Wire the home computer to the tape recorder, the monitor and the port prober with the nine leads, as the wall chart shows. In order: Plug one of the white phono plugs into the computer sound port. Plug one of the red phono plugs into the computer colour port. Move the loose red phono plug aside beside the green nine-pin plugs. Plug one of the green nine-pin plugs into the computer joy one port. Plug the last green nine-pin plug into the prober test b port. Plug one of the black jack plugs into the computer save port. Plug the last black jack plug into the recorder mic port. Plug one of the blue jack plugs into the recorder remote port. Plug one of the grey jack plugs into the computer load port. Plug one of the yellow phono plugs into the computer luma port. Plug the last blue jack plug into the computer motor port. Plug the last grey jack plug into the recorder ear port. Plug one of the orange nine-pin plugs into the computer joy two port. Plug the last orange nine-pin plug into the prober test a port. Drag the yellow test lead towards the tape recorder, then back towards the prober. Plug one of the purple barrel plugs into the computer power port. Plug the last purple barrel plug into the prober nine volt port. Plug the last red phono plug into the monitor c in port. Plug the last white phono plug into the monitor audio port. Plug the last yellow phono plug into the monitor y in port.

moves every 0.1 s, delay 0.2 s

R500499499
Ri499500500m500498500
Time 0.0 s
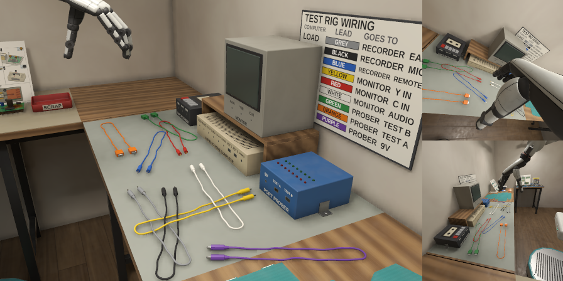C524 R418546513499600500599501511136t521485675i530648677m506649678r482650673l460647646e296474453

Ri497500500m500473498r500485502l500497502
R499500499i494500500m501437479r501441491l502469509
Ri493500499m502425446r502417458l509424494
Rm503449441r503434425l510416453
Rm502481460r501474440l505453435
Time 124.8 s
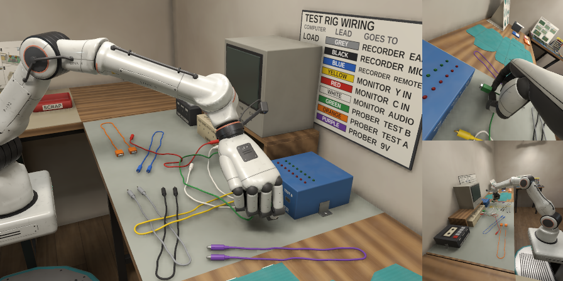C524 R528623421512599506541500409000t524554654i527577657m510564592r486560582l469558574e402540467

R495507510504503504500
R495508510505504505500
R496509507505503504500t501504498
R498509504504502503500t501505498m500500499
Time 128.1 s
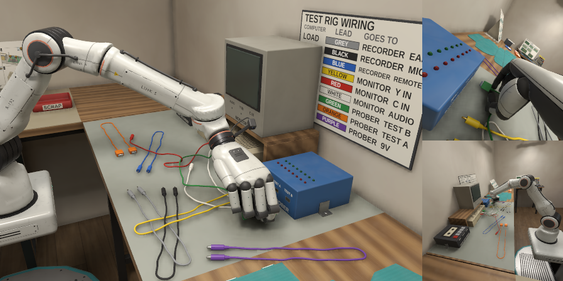C524 R526630425516597482543477413003t524548655i526585657m509561605r486557593l470555585e401538473

R501496499500507499500t500505500i500495500
Rt501504500i501494500
Rt500503500
R499499500501500501500t500499499i500499499
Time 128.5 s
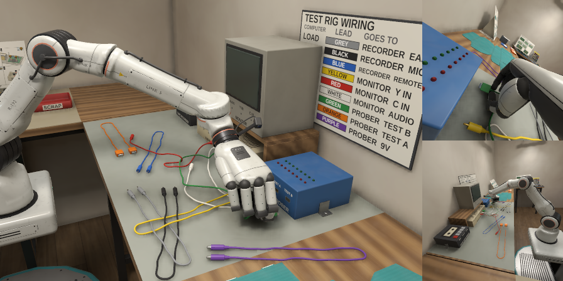C524 R527629424515597480535476409000t524554655i526580657m509561605r486557593l470555585e403539474

R500500499505500502500t500502498i500496498l500500499
R501502497510500504500t501505498i501494497m500500496r500500497l500500497
R501503496513500505500t501507497i502493496r500500496l501500496
R502503496513500505500m500500495r500500496l501501496
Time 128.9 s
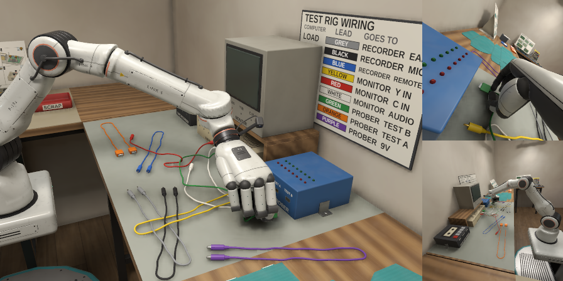C524 R527629424513598485535481408000t524554654i526577657m509561605r486557593l470555584e404541472

R502502497510500504500m500500495r500500496l501501496
R501502497507500502500i500494497m500500496r500500496l501501496
R501502498504500501500m500500496r499501496
Rm500500496r499501496l500501497
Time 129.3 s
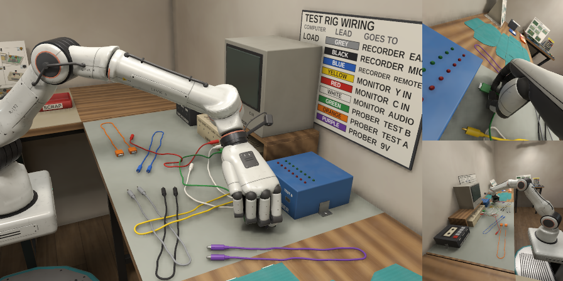C524 R528631424507600501536498407000t525555654i527577656m509562599r486557588l470556580e407544469

R500501499m500500496r500501496l500501497
Rm500500496r500501496l500501497
hold
R500501500m500502498r499502498l500501498
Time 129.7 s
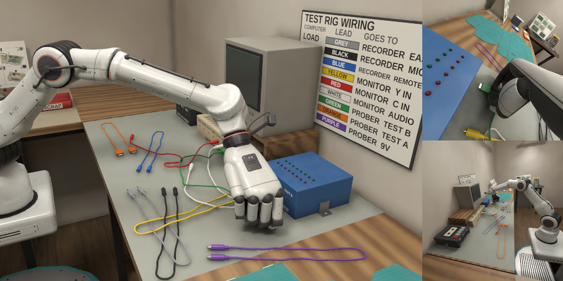C524 R528631423506600504536502407000t524555654i526576656m509562593r486558583l470558575e408545468

hold
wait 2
R499499500t501508497i501493497m500501499r500501499
R498496500
R498490500i502492496
